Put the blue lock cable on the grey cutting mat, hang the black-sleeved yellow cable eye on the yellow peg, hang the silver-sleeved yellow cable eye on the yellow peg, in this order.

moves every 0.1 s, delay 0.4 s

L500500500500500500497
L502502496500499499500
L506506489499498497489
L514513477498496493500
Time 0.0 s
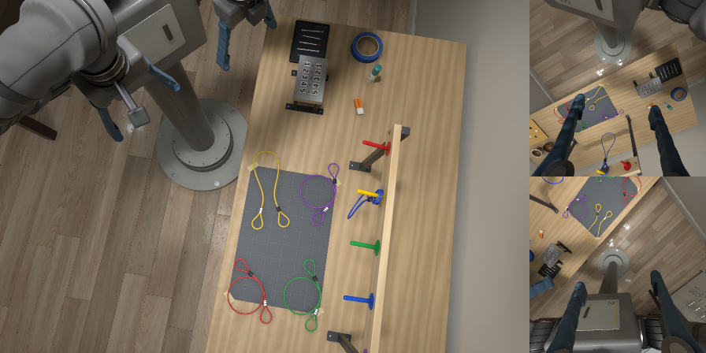C579 R443658312500600500428500431124e372624281 L489674356500600500572500570124e543638413

L521519464497494489491
L527525454496492485500
L531528448494490483491
L533529445493490483500
L533529445492490483492
L533529444492490483500
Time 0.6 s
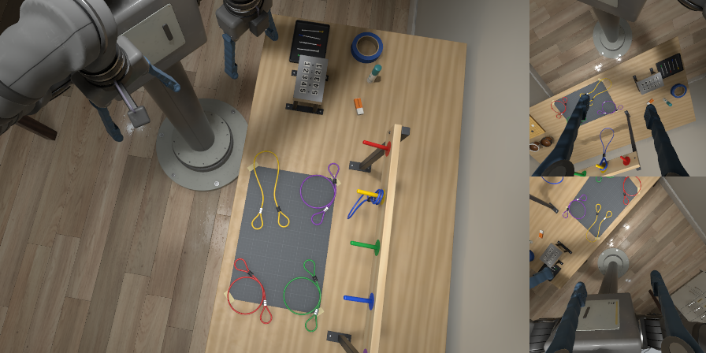C579 R443658312500600500428500431124e372624281 L494678348508600498568496573104e542637407

L533529444491490482491
L533529444491491482500
L533529444490491482491e490510461
L533529444490491483500e489514460
L533529444489492483492e489516460
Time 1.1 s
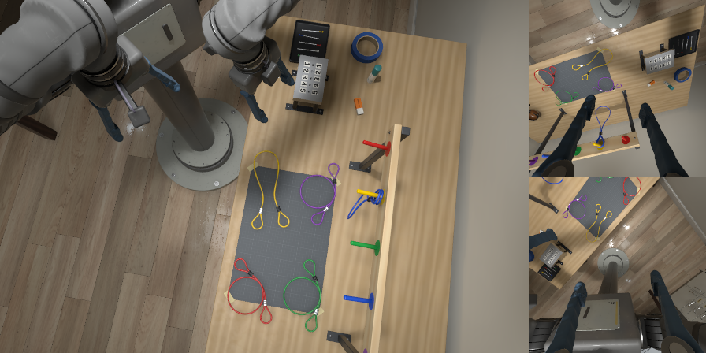C579 R443658312500600500428500431124e372624281 L507690326532595493555488583082e538637394

L535529446489492483500e488517462
L536528448489493483491e489519464
L540527454488493483500e490519469
L544526459488493483492e490515474
L549525467487493483500e491510481
